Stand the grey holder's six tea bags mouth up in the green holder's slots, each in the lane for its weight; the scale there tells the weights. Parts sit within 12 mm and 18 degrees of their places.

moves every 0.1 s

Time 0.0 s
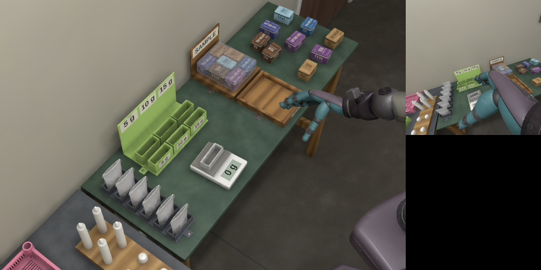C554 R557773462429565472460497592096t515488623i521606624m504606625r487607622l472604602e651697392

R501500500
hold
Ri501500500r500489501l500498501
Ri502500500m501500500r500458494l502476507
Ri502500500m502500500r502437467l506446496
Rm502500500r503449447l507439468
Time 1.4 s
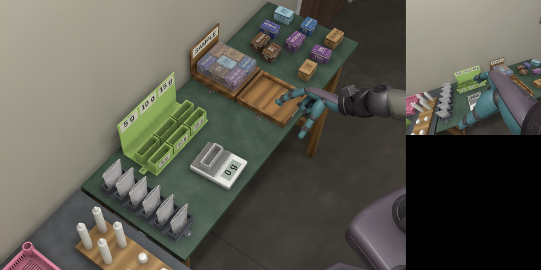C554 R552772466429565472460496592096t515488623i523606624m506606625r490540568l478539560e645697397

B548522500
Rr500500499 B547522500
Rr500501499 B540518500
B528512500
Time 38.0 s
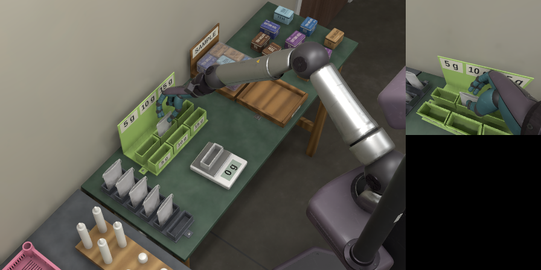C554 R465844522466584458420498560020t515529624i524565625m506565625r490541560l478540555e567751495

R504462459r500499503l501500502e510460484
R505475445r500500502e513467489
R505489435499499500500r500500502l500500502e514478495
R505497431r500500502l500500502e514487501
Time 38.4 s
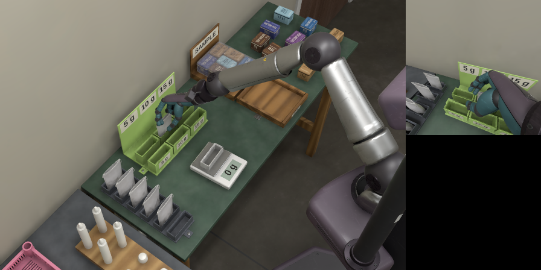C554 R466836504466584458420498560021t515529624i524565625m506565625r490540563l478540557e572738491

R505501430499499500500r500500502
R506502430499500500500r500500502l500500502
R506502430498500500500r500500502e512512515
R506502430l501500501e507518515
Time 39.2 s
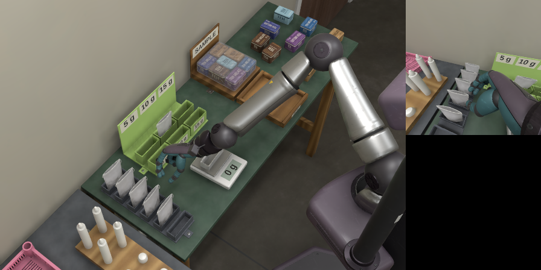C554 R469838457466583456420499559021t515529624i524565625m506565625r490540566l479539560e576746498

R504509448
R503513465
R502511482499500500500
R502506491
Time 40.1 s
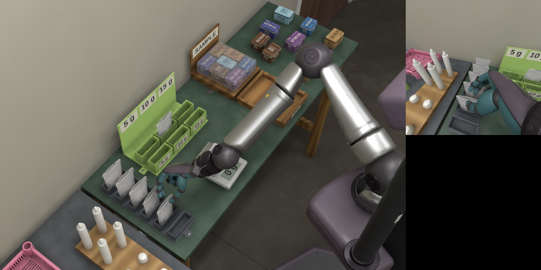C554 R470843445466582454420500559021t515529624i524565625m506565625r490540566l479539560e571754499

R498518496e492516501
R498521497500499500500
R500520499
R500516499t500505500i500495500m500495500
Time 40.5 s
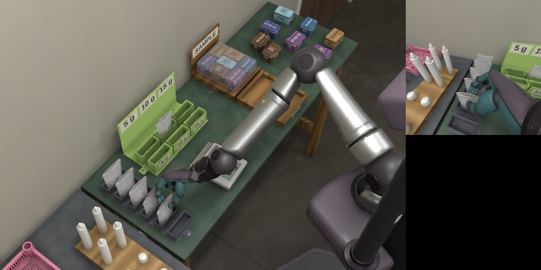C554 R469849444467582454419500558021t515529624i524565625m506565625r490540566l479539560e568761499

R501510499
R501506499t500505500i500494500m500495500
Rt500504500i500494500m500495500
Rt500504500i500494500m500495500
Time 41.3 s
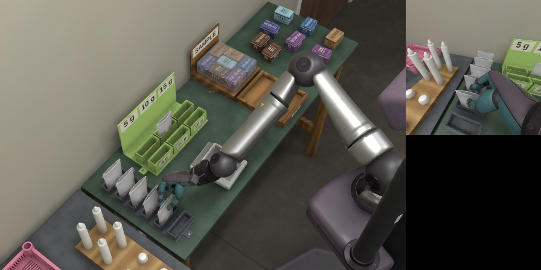C554 R469852444467582454419500558008t515535624i524557626m507558626r490540565l479539559e568764500

R502490500i499496499m499496498r500500497
R502479500i499495499r500500497l501501497
R503465501e507465493
R506456505t500507498r500500497l500500498e512454490
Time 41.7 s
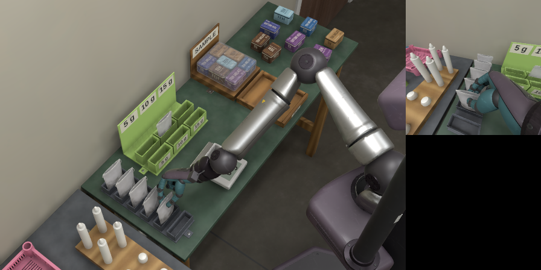C554 R469847444467582454419500558007t515536624i524556626m506558625r490540561l479540555e569759499

R514455517r500501497l500500498e524450493
R522461531e535454498
R531475543500499501500e544468506
R535489550m500497499r500501499l500501499
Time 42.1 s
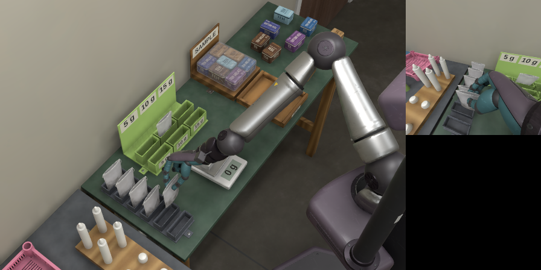C554 R475834452467582454419500558006t515536624i524556625m506557625r490541558l479540553e579743498

R538500553500498501500
R538505553501498501500
R538506552
R536506549501498501500
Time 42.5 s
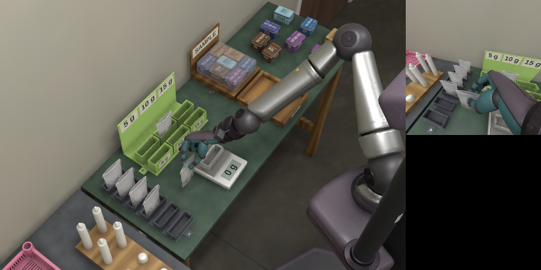C554 R487835471467582454418498557006t515536624i524556625m506557625r490541558l479541552e596742504

R531505541
R523504532500498501500
R514502519
hold
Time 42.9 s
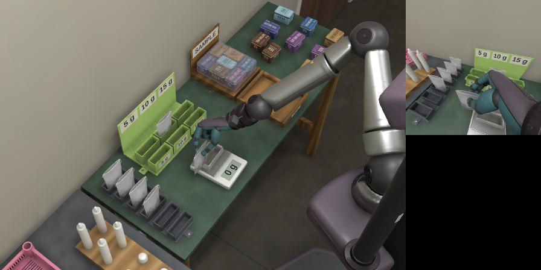C554 R495836483467582453417497555005t515536624i524556625m506557625r490541558l479541552e606743506

R503499502
hold
hold
hold
R509499511500501500500
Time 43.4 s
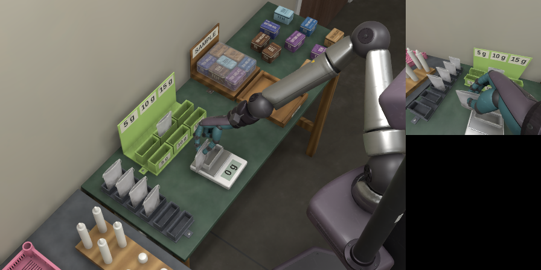C554 R496836483467582453416498555005t515536624i524556625m506557625r490541558l479541552e607742506

R516500522499502500500
R522501532498503501500
R523502532
R519504525498502501500
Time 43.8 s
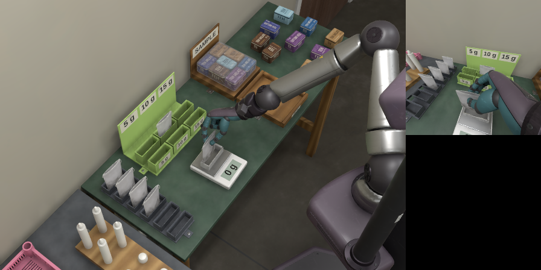C554 R502837493465581453418498557005t515536624i524556625m506557625r490541558l479541552e613742506

R513505516498502500500
R507509508
R504513504
R502517501
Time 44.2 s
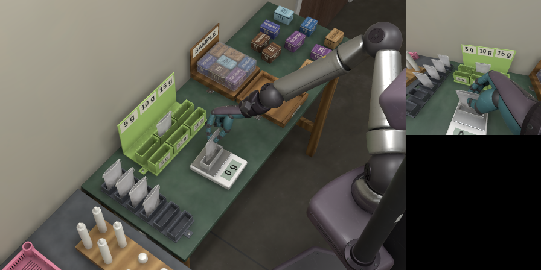C554 R505840497464580452419499559005t515536624i524556625m506557625r490541558l479541552e615744507

R501518500
R501516499
R501513499
hold
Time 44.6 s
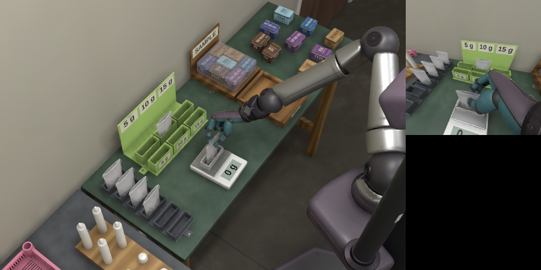C554 R505846497464580452419499558005t515536624i524556625m506557625r490541558l479541552e616751510

hold
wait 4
R500500499
hold
hold
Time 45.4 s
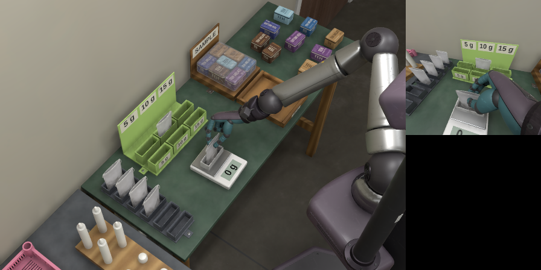C554 R505846497464580452419499559005t515536624i524556625m506557625r490541558l479541552e616752510

hold
Rt500505499i500497499m500498500r500501499
Rt500502500i500499500m500499500r500501500
Rt500499500i500501500m500501500r500499500
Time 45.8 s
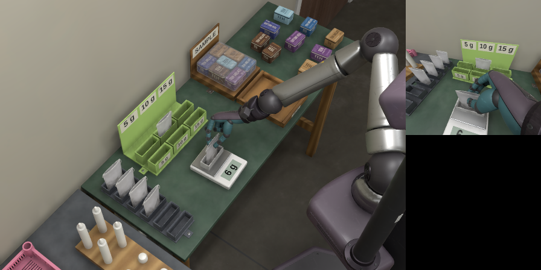C554 R505846497464580452419499559006t515536624i524556626m506557625r490542558l479541552e616752510

Rt500497500i500503500m500503500r500499500
Rt500495500i500505500m500505500
Rt500491500i500510500m500508500r500500502l500499503
Rt500494500i500508500r499501504l500499504
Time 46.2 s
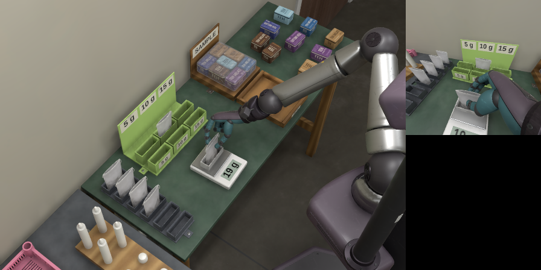C554 R505846497464580452419499559020t515529624i524564626m506564625r491541559l478540554e616752510

Rr500499506l500499503
Rl500500502
Rr500498503l500500502
Rr500500502
Rl500500502
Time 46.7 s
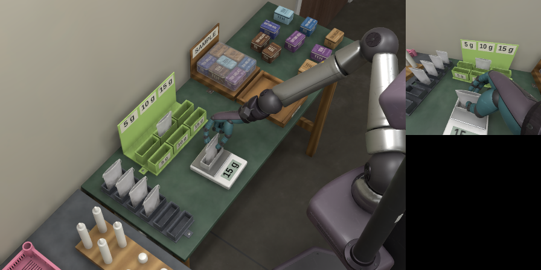C554 R505846497464580452419499559025t515527624i524567626m506567625r490540565l478540558e616752510

Rr500501501
Rr500500501
Rl501499501
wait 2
R500499500t500505500i500495500m500495500
hold
R499499500i500494500m500495500
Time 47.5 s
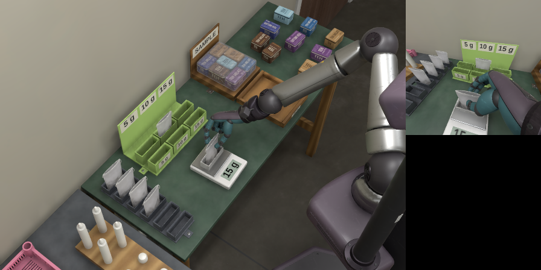C554 R504846497464580452419499558016t515531624i524562626m506562625r490540566l479539559e616752510

Rt500504500i500494500m500495500
Rt500504500i500494500m500495500
Rt500504500i500494500m500495500
Rt500499500i500494500m500499500
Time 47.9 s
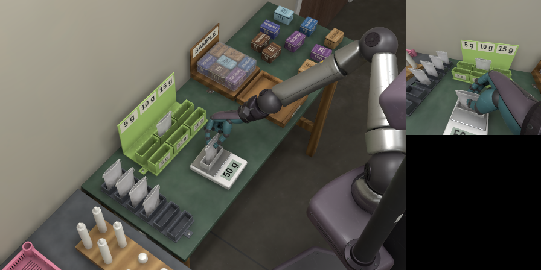C554 R504846497464580452419499559009t515533625i524556626m506558626r490540566l479539559e615752510

R501498499t500504499i499498499m500498499
R501491499t501509497i499497498m500497498r500500497l500501498
R501481500i499499498l501500497
R501468501t501509498i499497499m500496499r500500497l501500497
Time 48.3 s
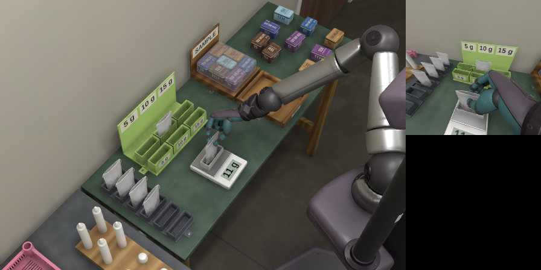C554 R504843497464580452419499559007t515534624i524556625m506557625r490540563l479539557e615749509

R500459505i499496499r500500497l500500498
R496459517i499495499r500500497l500500498
R492466531500500501500m500496498r500500497l500500498
R486482544500501501500e474483488
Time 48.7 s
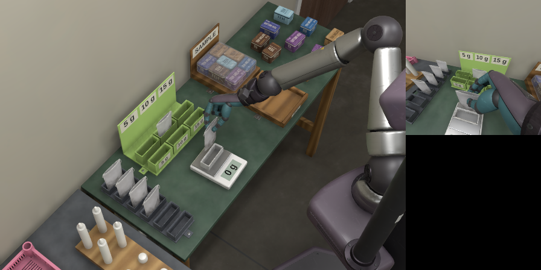C554 R502830504464580452419499559006t515535624i524555626m506557625r491540560l479539554e611734501

R481496551500502501500r499501498l500501498e471503499
R476506553e468515506
R473510553501503501500
R471510551501503501500r500501499l500501499
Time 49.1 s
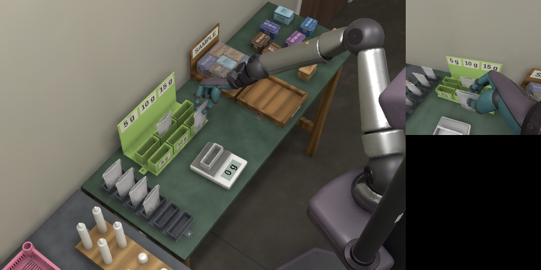C554 R494832522462580453420498561005t515535624i524555626m507556625r490540559l478540553e600736501

R469509550501504501500
R469508549501504501500
R470507545r500501499
R475505537501503501500
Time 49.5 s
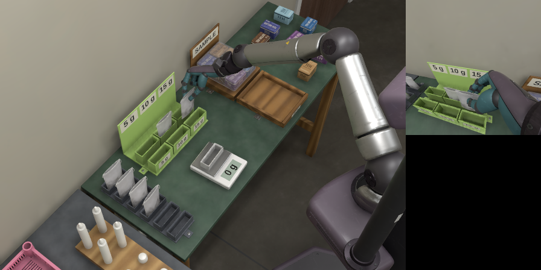C554 R483835538460580455423497563005t515535624i524555626m507556625r490542558l478541552e587745502

R481503528501503501500
R490501516
hold
R500499502
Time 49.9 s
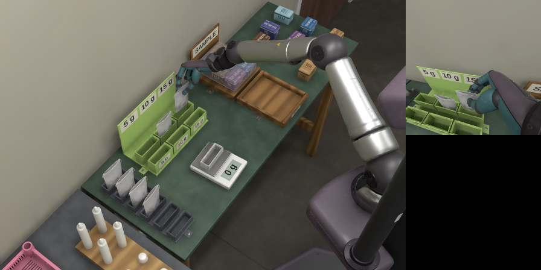C554 R479836544458580456424496565005t515535624i524555626m507556625r490542557l478541552e581750502

hold
hold
hold
R501505499499500500500
R501512499498499500500
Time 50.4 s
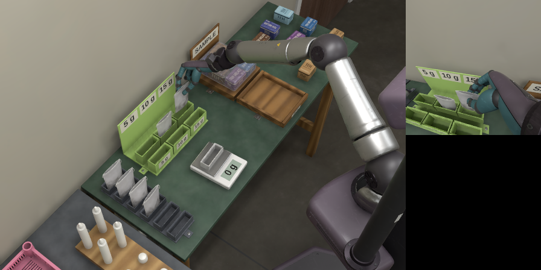C554 R479837544458579456424497565005t515535624i524555626m507556625r490542557l478541552e580751502

R501520499
R501524500
R501526500
R501527500
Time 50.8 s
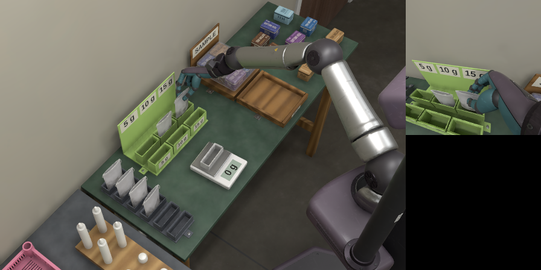C554 R479845544459579454424498564005t515535624i524555626m507556625r490542557l478541552e579757504

R501525499
R501520499
R501512499
hold
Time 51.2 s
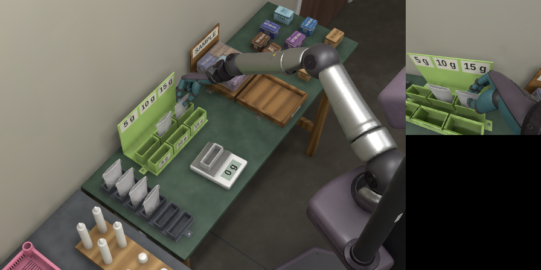C554 R479852544459579454424497564005t515535624i524555626m507556625r490542557l478541552e578762505

hold
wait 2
R502500500t500503499i500499500m500499500
Rt500501500i500499500m500499500
Rt500498500i500502500m500502500
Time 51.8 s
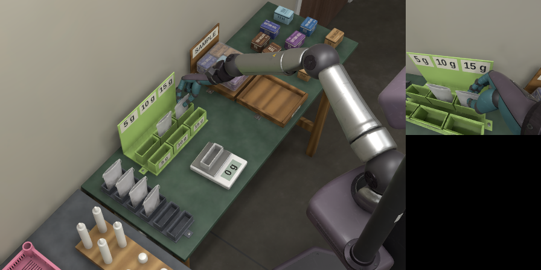C554 R479852544459579454424497564006t515535624i524555626m507557626r490542557l478541552e578763505

R501498499t500496500i500504500m500504500
R501489499t500493500i501510500m500509500r500500502l500500502
R501478497i500508500m500507500e504485497
R499464491t500497500r500499506l501497503e504473493
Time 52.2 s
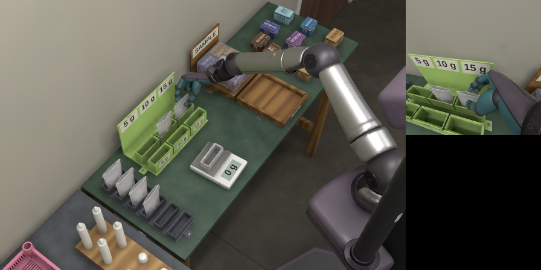C554 R479849544459579454424498565020t515529625i524563626m507564625r490542559l478541554e578760505

R497456481l501498503e505463489
R494460465t500501500r500500503l501499503e504460486
R490470451r500500502l500500502e504463486
R488483441r500500502l500500502e502471487
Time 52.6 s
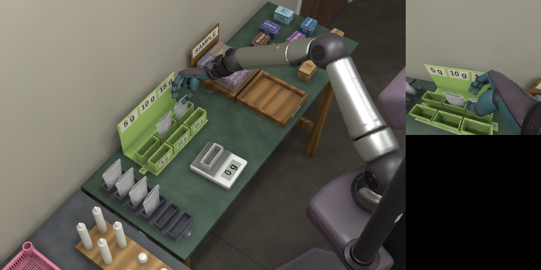C554 R477837534459579455424497565021t515529625i524565626m507565625r490541564l479539557e581748501

R487492437500499499500l500500502e501479490
R487497436
R487498435500498499500r500499501l500500501
R487499435
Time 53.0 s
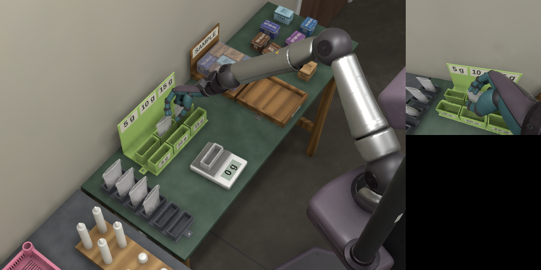C554 R472835513460579454423498564021t515529625i524565626m507565625r490541565l479539559e581741498

R487499435501498499500
R487499435
R487499435501498499500
R487499435e489505497
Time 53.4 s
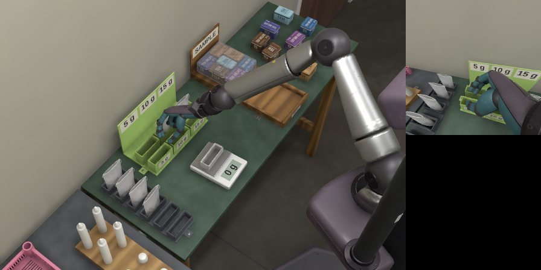C554 R467835491461580454422498563021t515529625i524565626m507565625r490540566l478539559e579741497

R487499435500498499500e485506495
R487499435e481506493
R487500436500499499500e479507492
R488504438500498499500e476512492
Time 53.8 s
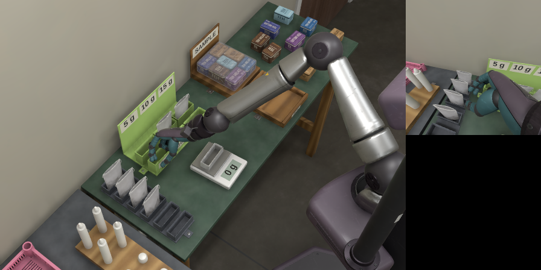C554 R462835469463581454421499561021t515529625i524565626m507565625r490540566l478539559e574743495

R489510444e475518493
R493518459
R496521476501499500500
R499516489
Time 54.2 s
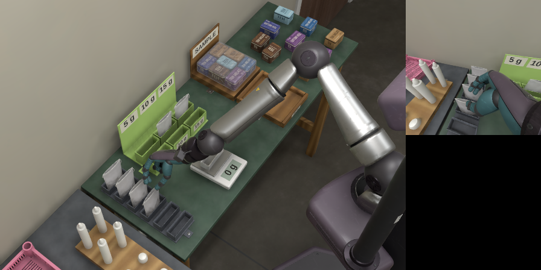C554 R459840454465581453420500560021t515529625i524565626m507565625r490540566l478539559e567750494

hold
hold
hold
hold
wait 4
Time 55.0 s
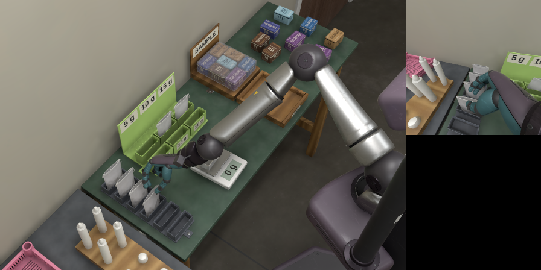C554 R459842453465581454420499560021t515529625i524565626m507565625r490540566l478539559e566752495

R500505499
R499511498500499500500
R499517497
R499520498
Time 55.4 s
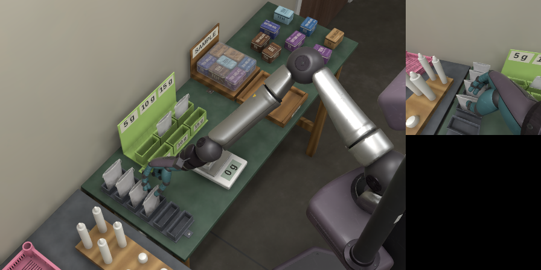C554 R458847452466582453419499559021t515529625i524565626m507565625r490540566l478539559e565756495

R500519498500499500500
R501516499t500506500i500494500m500495500
R501510499
Ri500493500m500495500
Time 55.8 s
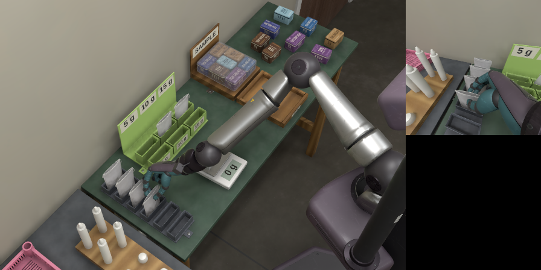C554 R458852452466582453419500558012t515534625i524560626m507561625r490540566l478539559e564762497

R501502500t500505500i500493500m500494500
Rt500505500i500493500m500495500
Rt500500499i500496500m500494500
Rt501505498i499496498m499498499
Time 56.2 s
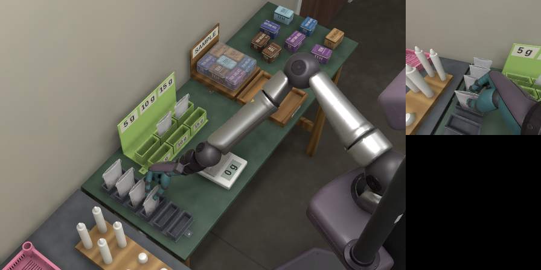C554 R458852452466581453419499558007t515534625i524555627m507556626r490540566l478539559e564763497

Rt501510497i498496498m499498498r500500497l501501498
R502498499i499497498
R502490499i499496499m500497499r500500497l501501497e498488495
R502481500i499495498r500500497
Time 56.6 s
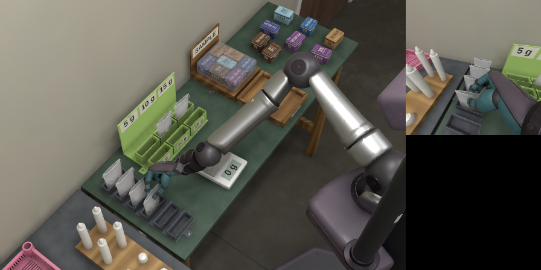C554 R458851452466581453419500558005t515537624i524556626m506557626r490540563l479540557e564762497

R503468500m500496498r500500497l500500498
R506459501
R517454505r500500497l500500498
R530456510e529451494
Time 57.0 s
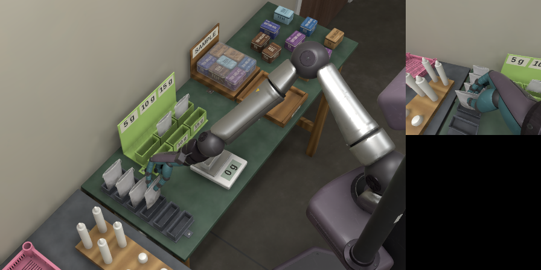C554 R461838453466582453419499558004t515537624i524555626m506556625r490540560l479540554e567749494

R543468516
R552481520500499500500r500501499l500501498
R556493525
R555498530e556498521
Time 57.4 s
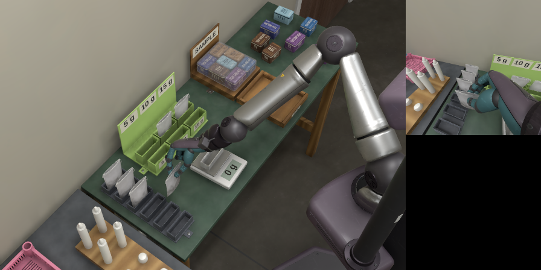C554 R477831461466582453419499558003t515537624i524555625m506556625r490541558l478541552e583740498

R550500537500498501500t500507498r499501499e554499517
R544501542e551500513
R537503547500498501500
R531504547
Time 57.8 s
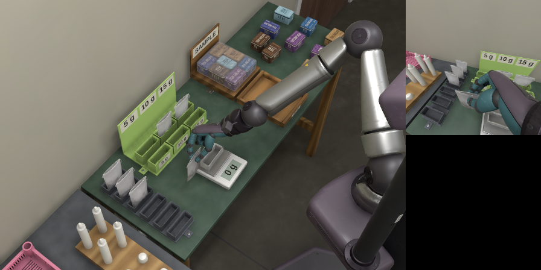C554 R492832475466581453418498557003t514537624i524554625m506556625r490541557l478541552e600740503

R523509538500499501500
R515512525501499501500
R508511513
hold
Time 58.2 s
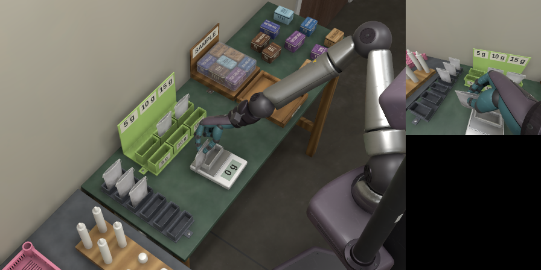C554 R496836484466581453417497556003t514537624i524554625m506556625r490541557l478541552e608743506

hold
R501500500
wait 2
R508499510499501499500
R515500521499502498500
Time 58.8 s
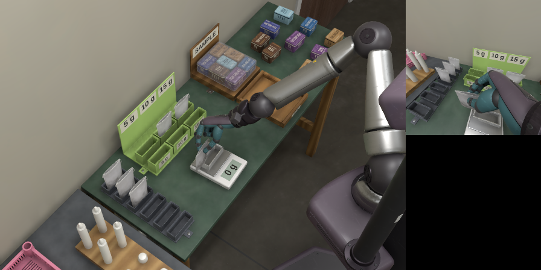C554 R497836485466581453417498556003t514537624i524554625m506556625r490541557l478541552e608743506

R520500530498503497500
R521501531498503497500
R517503525498503497500
R512506517499502497500
